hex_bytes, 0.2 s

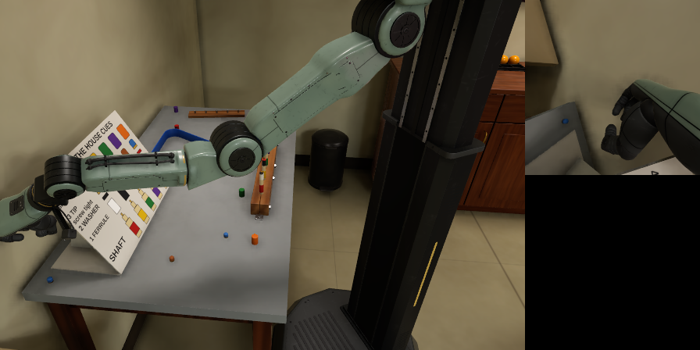R -536 621 672, -20 85 48, -94 -3 -34, 12, tips 22 34 128, 24 78 130, 8 53 89, -14 49 79. Base. Camera 767, 0 55 83, 100 -1 0

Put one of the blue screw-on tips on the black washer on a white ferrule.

80C800810800800800E46800800800800800800800800800800800800800800800
